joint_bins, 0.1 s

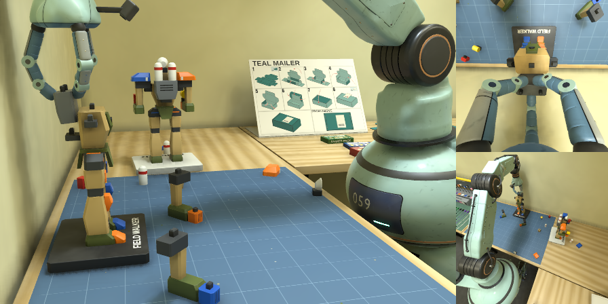R joints 4 39 50 -1 82 -49, 617 -54 1033, -1 -3 -100, 70 71 -3, 22, tips 0 -16 144, 12 3 144, -25 13 146. Torso joints 236. Base. Camera 719 646 1099, -45 -86 -23, -89 46 0

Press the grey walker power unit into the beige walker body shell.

128 128 128 128 128 128 12 128 128 128 128 128 128 128 128 128 128 128 128 128
